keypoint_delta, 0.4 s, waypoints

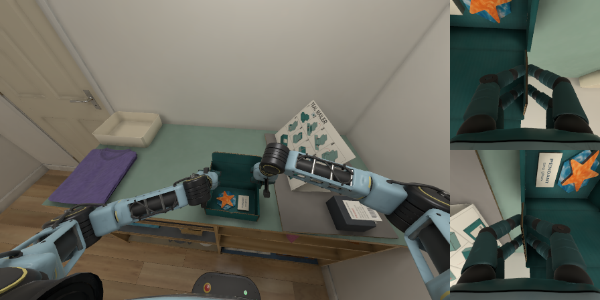R 146 525 335, 4 95 32, -99 0 11, 0, tips 19 -9 129, 19 4 128, -19 8 129, -19 -5 128. L -60 542 357, 8 72 68, -99 1 11, 0, tips 19 8 129, 19 -5 128, -19 -7 129, -19 6 128. Base. Camera 694, 0 73 68, 100 0 0

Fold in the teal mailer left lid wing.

R483543430515459572516457577t499515493i500481488m500478488r500522486 L511556446478431549487429554t500487494i500519489m500519490r500480489 B500500500
